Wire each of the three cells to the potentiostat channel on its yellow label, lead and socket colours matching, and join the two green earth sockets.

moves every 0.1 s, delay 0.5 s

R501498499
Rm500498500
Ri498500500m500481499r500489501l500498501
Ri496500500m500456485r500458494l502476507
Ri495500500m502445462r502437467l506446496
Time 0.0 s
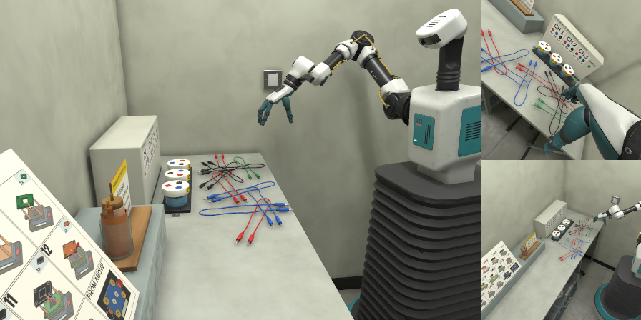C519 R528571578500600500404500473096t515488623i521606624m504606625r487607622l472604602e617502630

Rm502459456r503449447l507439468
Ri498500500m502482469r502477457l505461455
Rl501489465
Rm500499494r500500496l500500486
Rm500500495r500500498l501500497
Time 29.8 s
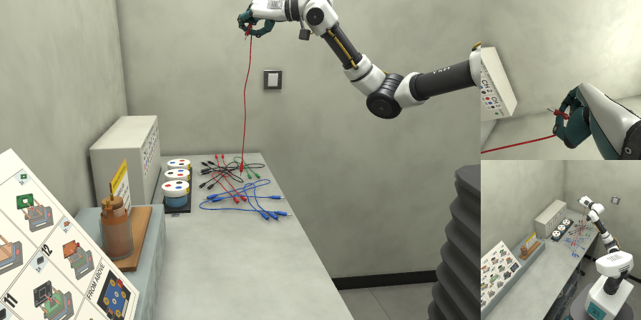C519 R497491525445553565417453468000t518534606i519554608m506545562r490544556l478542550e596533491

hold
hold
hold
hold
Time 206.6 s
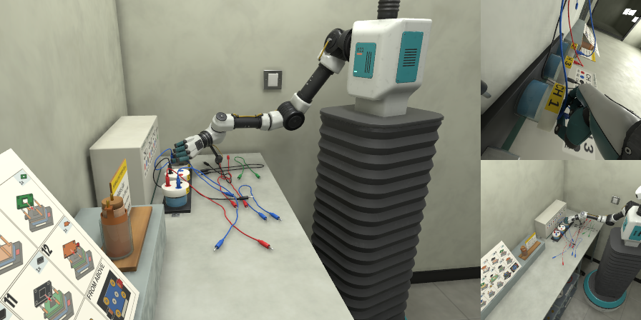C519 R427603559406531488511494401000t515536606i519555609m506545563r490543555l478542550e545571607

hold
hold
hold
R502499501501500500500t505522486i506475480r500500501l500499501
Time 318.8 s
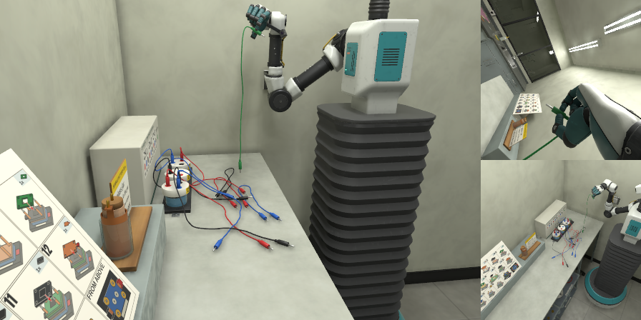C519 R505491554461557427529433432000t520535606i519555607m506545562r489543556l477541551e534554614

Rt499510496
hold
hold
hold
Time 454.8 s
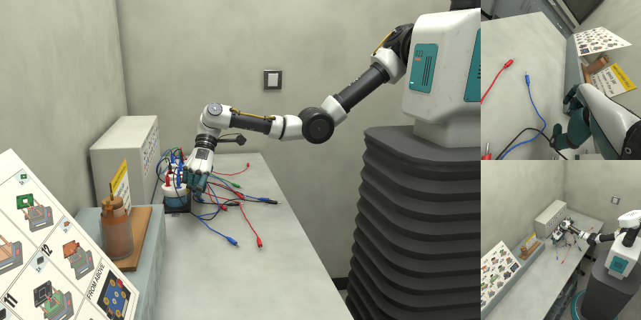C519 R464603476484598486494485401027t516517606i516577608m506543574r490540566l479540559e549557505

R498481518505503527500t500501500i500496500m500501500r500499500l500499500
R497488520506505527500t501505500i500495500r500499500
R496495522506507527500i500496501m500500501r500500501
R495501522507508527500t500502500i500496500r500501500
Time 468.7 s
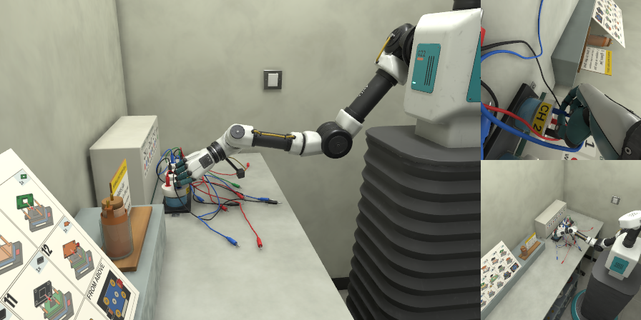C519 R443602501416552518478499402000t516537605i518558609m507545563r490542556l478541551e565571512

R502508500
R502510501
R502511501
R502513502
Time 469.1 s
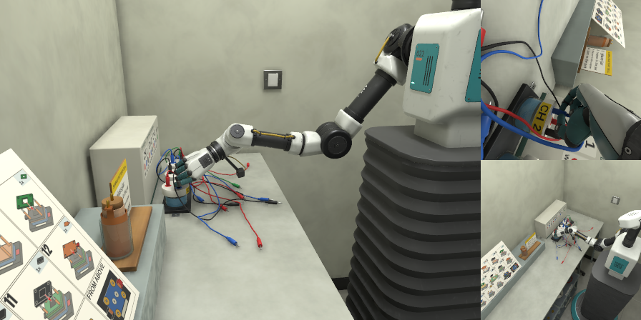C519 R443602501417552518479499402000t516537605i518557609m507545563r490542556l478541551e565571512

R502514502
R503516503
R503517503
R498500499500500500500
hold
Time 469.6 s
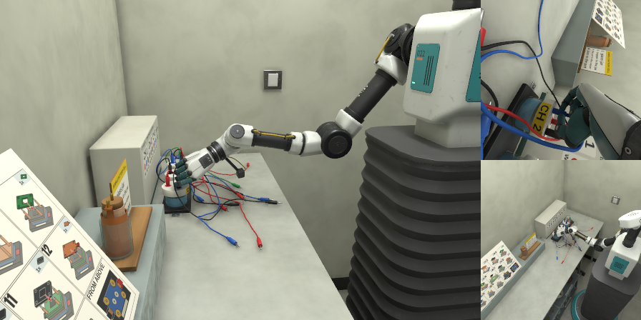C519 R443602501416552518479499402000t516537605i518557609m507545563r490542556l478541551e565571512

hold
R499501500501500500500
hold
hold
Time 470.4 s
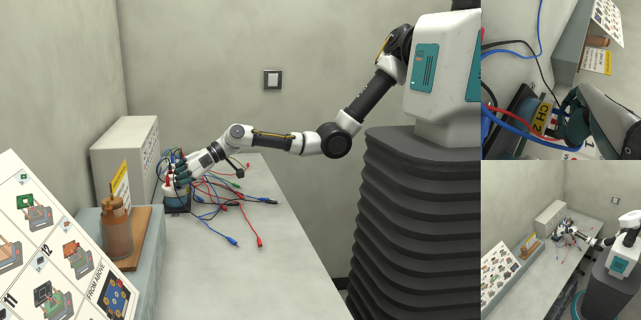C519 R442602501416552517479498402000t516537605i518557609m507545563r490542556l478541551e565571512

R504496498t501493501i499507500m499500507
R507490497t500494501i499506500m500499504r500500502l500500502
R514480496t500498500i500502500r500500502
R521472495500499500500t500497500i500503500l500500501
R530471496500492499500t500497500
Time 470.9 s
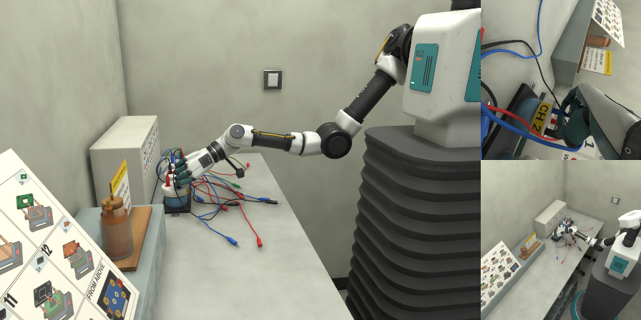C519 R442602501416552518479499402000t517536605i518558607m507544569r490540562l479539556e566571512

R536476499501485497500t500496500
R539487503502478495500
R538497504503475494500
R530502504503478496500t499499500
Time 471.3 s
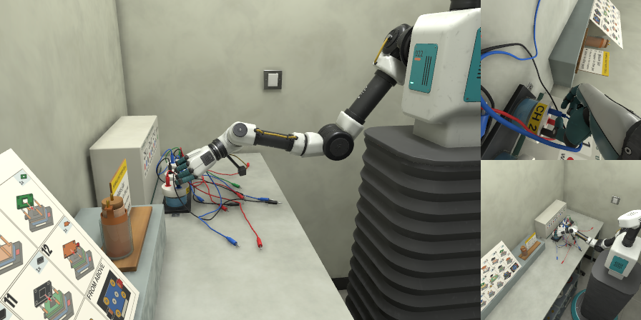C519 R445599501416552518479499402009t518530607i518565607m506543574r490540565l479539559e568573512

R520501502501484498500
R511500500500491499500t499500500
R504499499
Rt500501500
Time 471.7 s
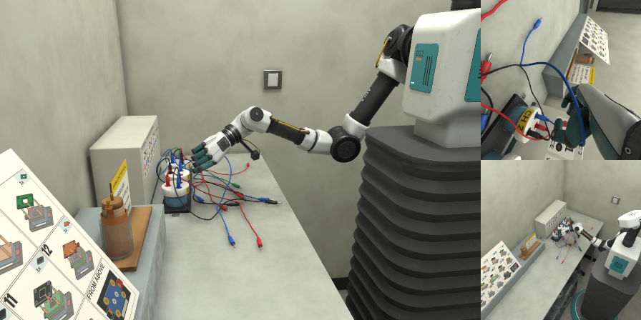C519 R459590500416555503497501400013t518526606i518567608m506543574r490540566l479539559e575576520

hold
hold
hold
hold
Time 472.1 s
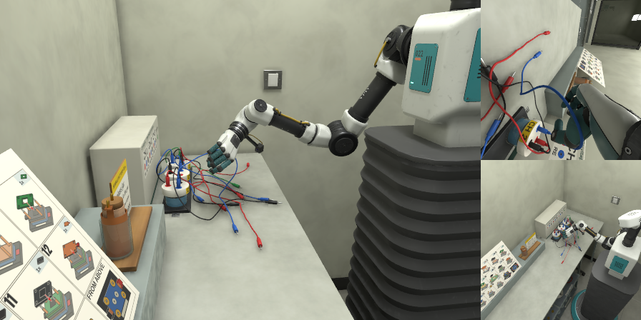C519 R468591500420558485521503402014t517526606i518567608m506543574r490540566l479539559e577574531

B500500501
B499497506
B497491517
B495485530
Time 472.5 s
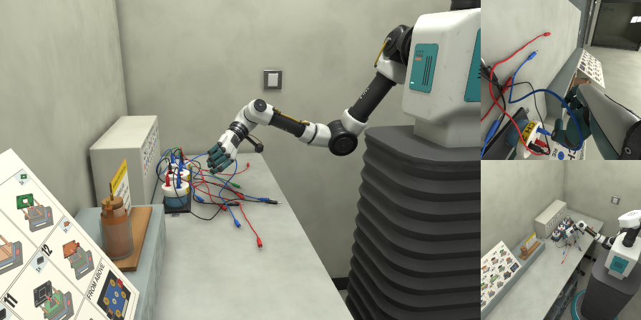C519 R468591500420558484521503402013t517527606i518567608m506543574r490540566l479539559e577574531

B493479543
B492474553
B490470561
B490466569
B489463574
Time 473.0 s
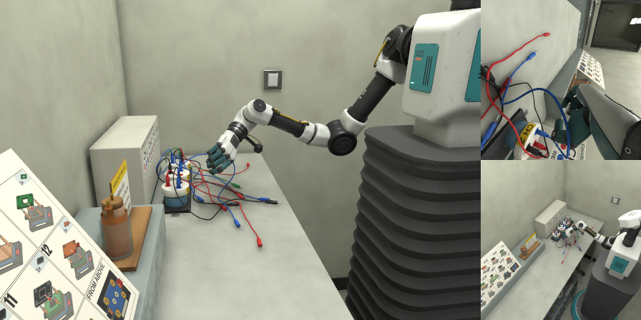C519 R467591498421558483523503403013t517527606i518567608m506543574r490540566l479539559e576574531

B489462578
B489462578
B489462577
B489464573
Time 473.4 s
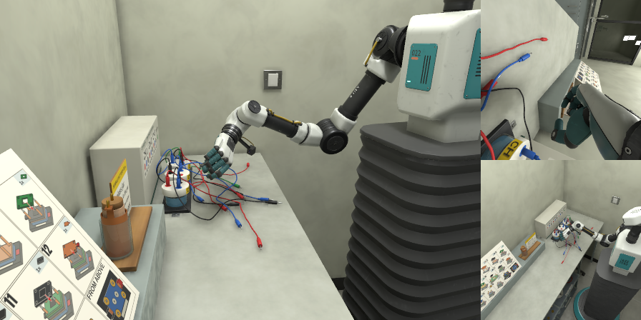C519 R466591485425558469540503408013t517527606i518567608m506543574r490540566l479539559e565574536

B490467568
B491470561
B492475552
B494481540
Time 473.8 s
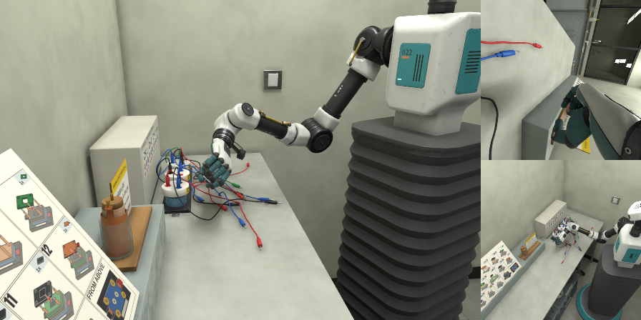C519 R467591466434558453560503420013t517527606i518567608m506543574r490540566l479539559e552574539

B496486529
B497492516
hold
hold
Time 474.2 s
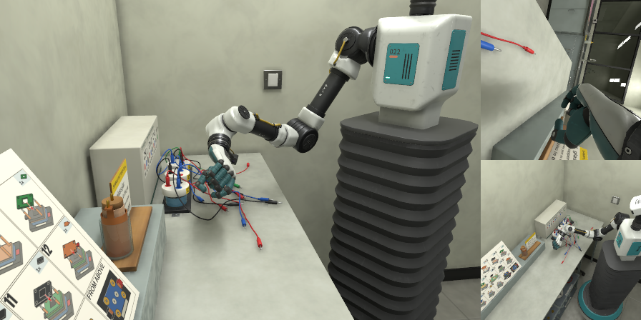C519 R471591452443558442573503432013t517527606i518567608m506543574r490540566l479539559e544574538

hold
hold
hold
R502496512502496497500
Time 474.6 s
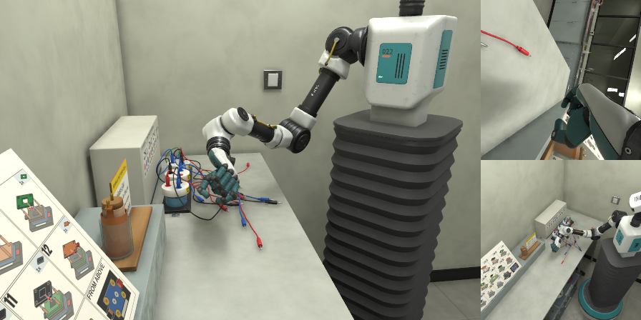C519 R474591445449558437579503439013t517527606i518567608m506543574r490540566l479539559e538574538

R505494524505491495500
R507492540510487495500
R509491552513485496500
R510492559516485497500
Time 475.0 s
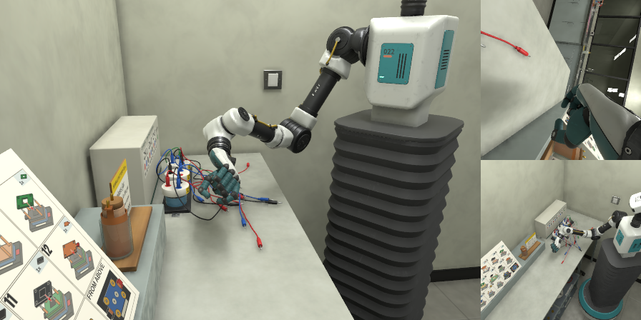C519 R475591444449558437579503439013t517527606i518567608m506543574r490540566l479539559e538574538

R511494560517486498500
R511496560518487499500
R511498559518488498500
R511500559519489498500
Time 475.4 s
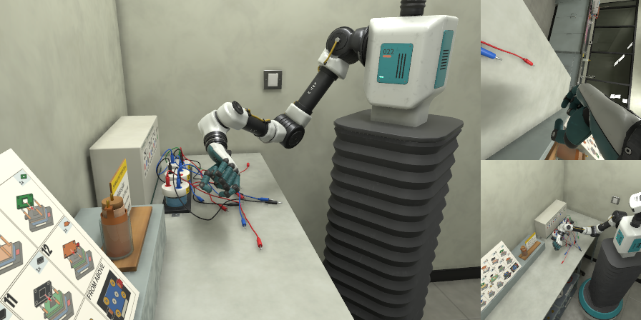C519 R476590454459565436585503448013t517527606i518567608m506543574r490540566l479539559e533571546

R511501558520490497500
R511503559520491497500
R510503558520492497500
R510503558521493496500
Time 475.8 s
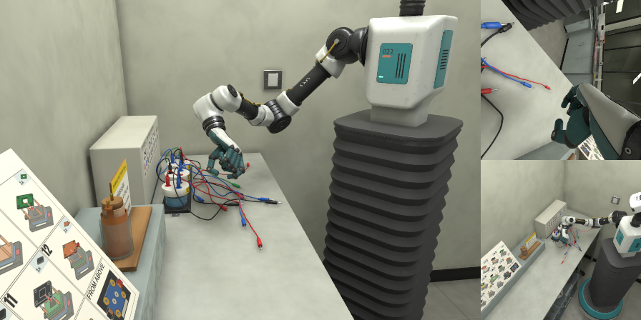C519 R481589482474582449595511469013t517527606i518567608m506543574r490540566l479539559e523558569

R510503557521494495500
R511503557521495495500
R511504558521496494500
R511504558521497494500
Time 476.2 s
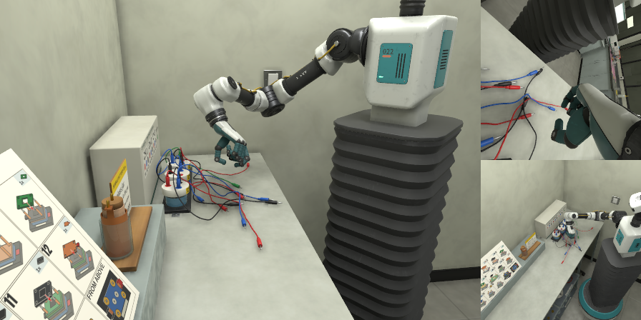C519 R486590508483594470598514486013t517527606i518567608m506543574r490540566l479539559e521546583

R511505557521498494500
R511505557521498494500
R511507557520499494500
R512509556519500494500
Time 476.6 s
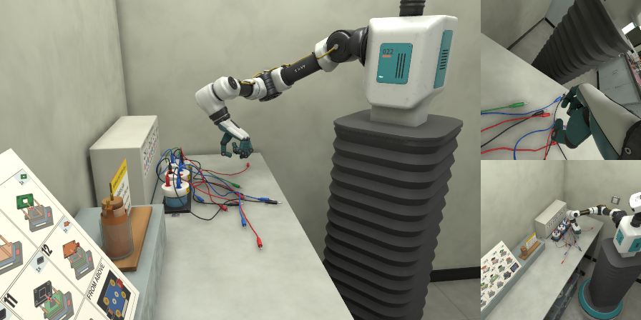C519 R490592533491600497600509498013t517527606i518567608m506543574r490540566l479539559e520534592

R512512556517501495500
R512516555515502498500
R511521552512502500500
R510528541505502503500
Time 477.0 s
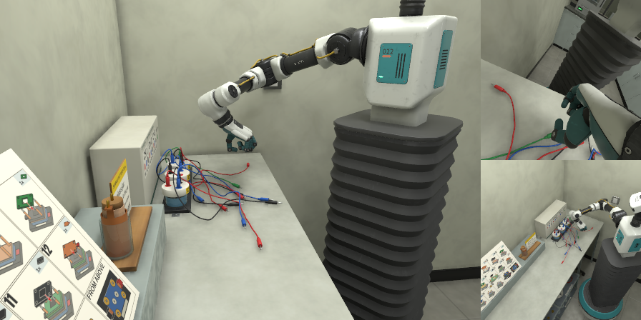C519 R494595555498597523600501502013t517527606i518567608m506543574r490540566l479539559e519525597

R508533531499502506500
R504525517
R502516504499500502500
R501509498
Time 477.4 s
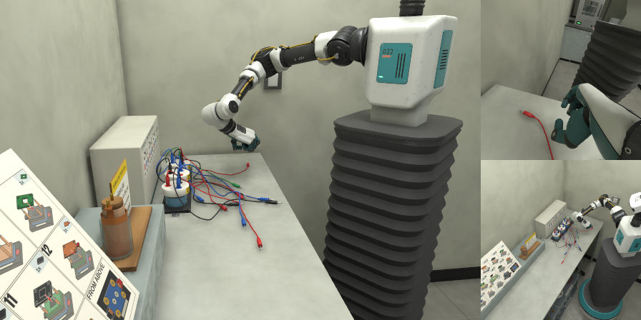C519 R499600580505589546600494500013t517527606i518567608m506543574r490540566l479539559e519516599

R501505498
hold
hold
hold
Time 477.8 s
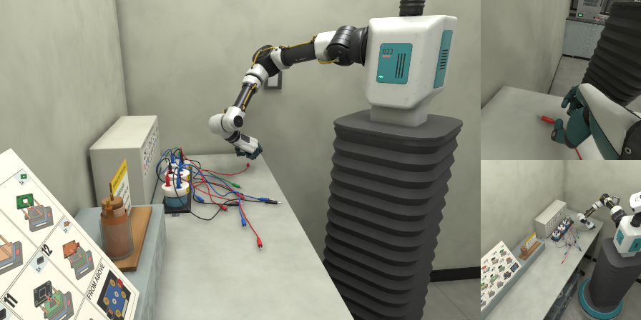C519 R502613594501587549600500498013t517527606i518567608m506543574r490540566l479539559e522518602

hold
hold
hold
hold
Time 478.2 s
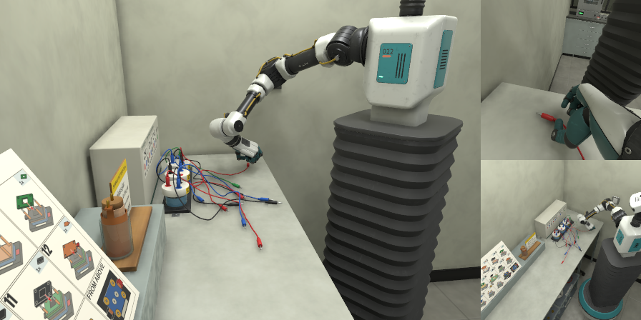C519 R502616594501588548600500498013t517527606i518567608m506543574r490540566l479539559e527527604

hold
R500504506
R500510513500501500500
R500513515
R500512513500501500500
R500512509500501500500
R500512506
R501510502
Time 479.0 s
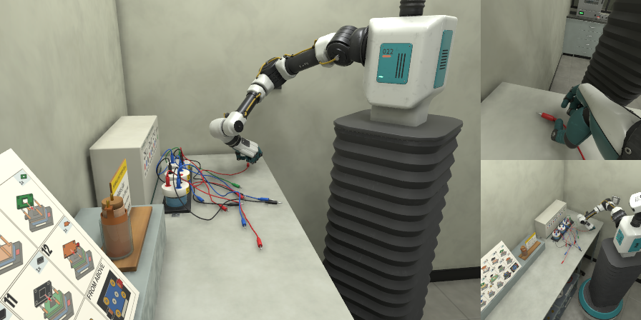C519 R502618595501587548600500498013t517527606i518567608m506543574r490540566l479539559e529530604

R501506500
R501502499
hold
hold
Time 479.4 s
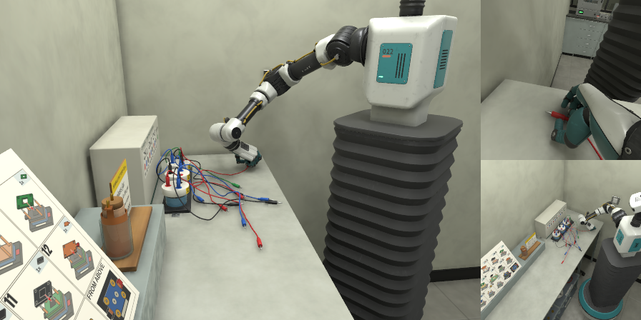C519 R501623601502588548600500496013t517527606i518567608m506543574r490540566l479539559e532536603

Rt500504501i500495501
hold
hold
Rt499503500i500495500
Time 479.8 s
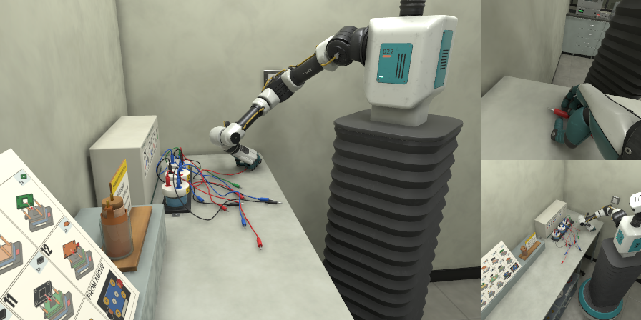C519 R501626601502588548600500496013t518527606i518567607m506543574r490540566l479539559e535541602

Ri500495500
Rt499502500i500495500
Rt500503500i501495500
Rt500503500i501495500
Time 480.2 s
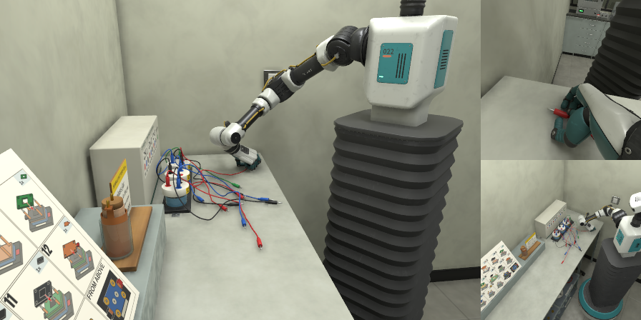C519 R501626601502588548600500496009t518529606i518563608m507543574r490540566l479539559e535541602

Rt499501500i500500501
Rt500508496i501493496m500501498r500500499l500500499
Rt501517490i503485489m500500497r500500497l500500497
Rt503523485i505480484m500500497l501500497
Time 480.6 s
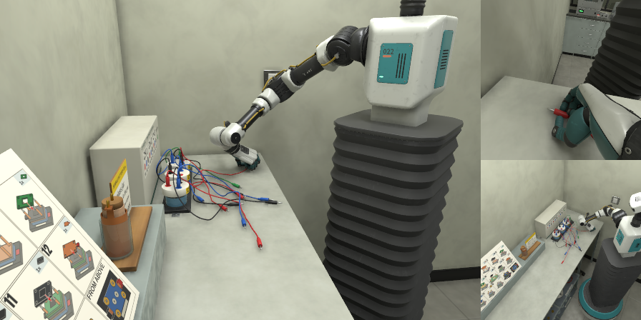C519 R501626601502588548600500496003t518532606i518558608m507543574r490540566l479539559e535541602

Rt503522486i505480485m500500497r500500497
Rt503523486i505478485m500500497r500500497l501501498
Rm500500497l501501498
Ri505478484m500500497r500500497l500500498
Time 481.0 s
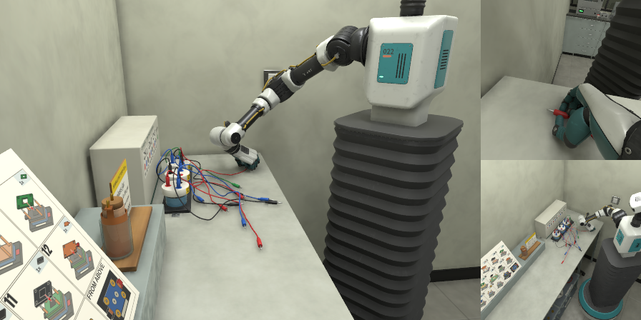C519 R501626601502588548600500496001t518534606i519556608m507543574r490540566l479539559e535541602

Rm500500497r500500497l500500498
hold
R500496500t502523484m500500497r500501497l500501498
R500491500
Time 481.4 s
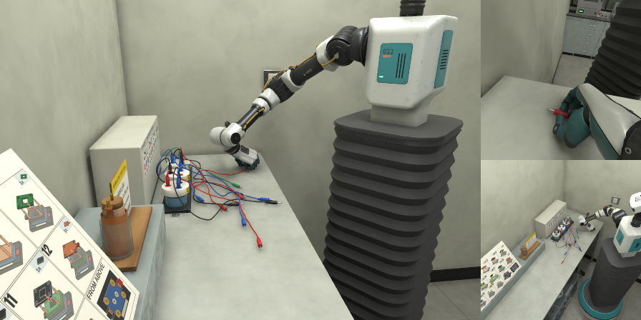C519 R501626601502588548600500496000t518535606i519556608m507544569r490540562l479540556e535541602

R500484500t503521486i505480484m500501498l500501498
R500478498501500500500t502517489i504483487m500501498r500501498
R501472497505499500500t501513493i503486491m500501498l500501498
R499469495510499502500t501510495i503489493m500501498
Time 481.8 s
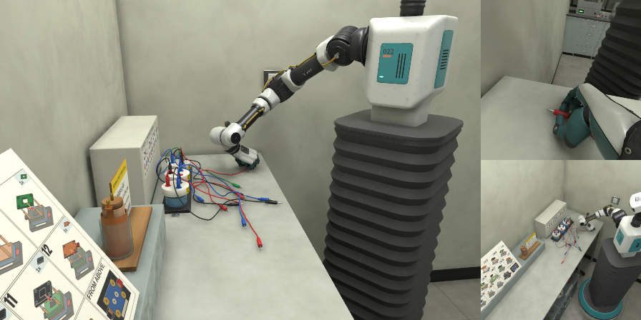C519 R501626601502588548600500496000t518535606i519555608m507544566r490540559l479540553e535541602

R493467489516499508500r499502499
R487467483520499514500r499502500
R483471478519501521500
R480476476515503526500t501512493i503488492m500500501l500500501
